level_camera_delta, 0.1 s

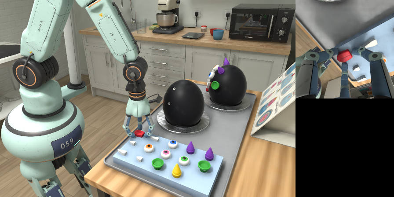R -50 513 697, 0 100 -1, -1 -1 -100, 41, tips 0 -29 146, 25 14 147, -25 14 147. Base. Camera 561, -2 47 88, 100 4 0

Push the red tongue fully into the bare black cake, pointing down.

R500500500500500500495t500504500i496498500m504498500
